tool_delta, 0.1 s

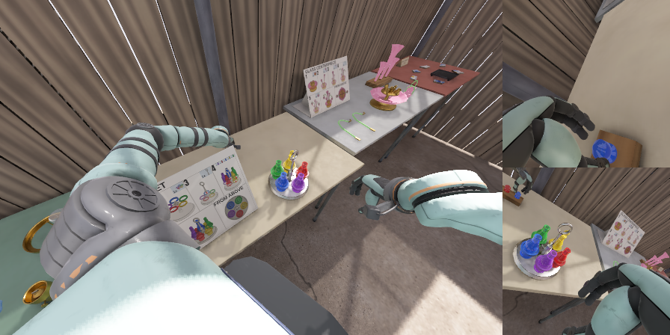R 266 392 215, 0 100 0, 10 0 100, 38, tips 12 14 105, 20 65 106, 6 64 105. L -123 616 636, 0 100 0, -10 0 -100, 34, tips 13 -16 104, 20 -63 105, 5 -62 106. Base. Head 37 47. Camera 676, -2 76 65, 100 3 0

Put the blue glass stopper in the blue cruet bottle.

R500500500500500500501t500500500i500500500m500500500 L500501516500500500497t500498501i500502501m500503500 B500500500
